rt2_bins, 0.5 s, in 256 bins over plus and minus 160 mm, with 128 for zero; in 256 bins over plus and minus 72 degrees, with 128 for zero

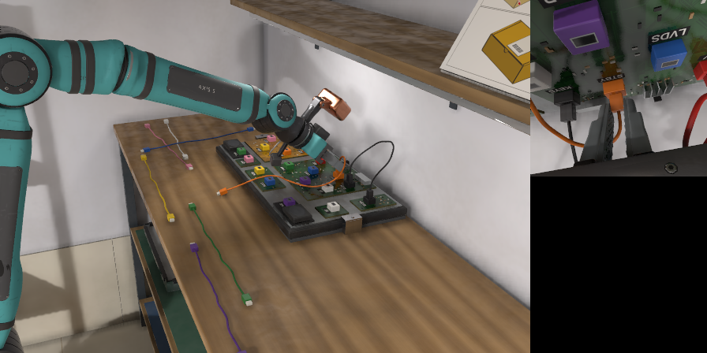R 867 -209 71, 68 -29 -67, 39 92 0, 13. Base. Camera -136 -1011 616, 63 66 -41, 72 -69 -1

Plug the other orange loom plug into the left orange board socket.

0 117 132 144 128 126 128 186 128 128 128
